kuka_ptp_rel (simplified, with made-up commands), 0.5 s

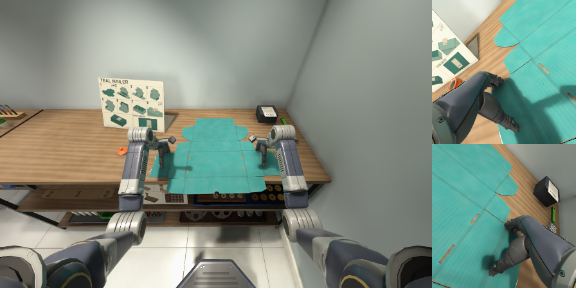R joints 15 40 -16 75 10 -85 1, 600 -231 24, -16 -1 -99, 99 1 -16, 96, tips 15 -12 123, 21 106 124, 4 106 125, -13 107 122, -28 104 102. L joints 18 39 -15 77 10 -86 -1, 590 262 23, -16 0 -99, -99 -2 16, 96, tips 15 12 123, 21 -106 124, 4 -106 125, -13 -107 122, -28 -104 102. Torso joints 532. Base. Head 0 45. Camera 116 0 596, 71 0 -70, 0 -100 0

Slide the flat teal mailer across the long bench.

R: PTP_REL {A1 -0.19, A2 0.46, A3 0.00, A4 -1.21, A5 0.05, A6 0.51, A7 -0.01}
R: SET_middle({middle_x 0.9, middle_y -0.6, middle_z -0.4})
L: PTP_REL {A1 -0.18, A2 0.44, A3 0.00, A4 -1.19, A5 0.04, A6 0.51, A7 0.00}
SET_base({forward -61.7, left -1.4, turn_left 0.01})
